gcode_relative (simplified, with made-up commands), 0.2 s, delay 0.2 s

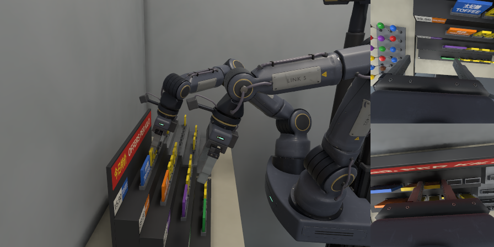R 596 81 210, 34 0 -94, -1 -100 0, 45. L 424 333 274, 34 0 -94, 0 -100 0, 107. Base. Camera 421 1008 620, 7 -94 -33, -100 -8 2

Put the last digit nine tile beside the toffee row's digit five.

T1 G91 G1 X-9.3 Y-1.9 Z18.3 A0.0 B0.0 C0.0 S41.9
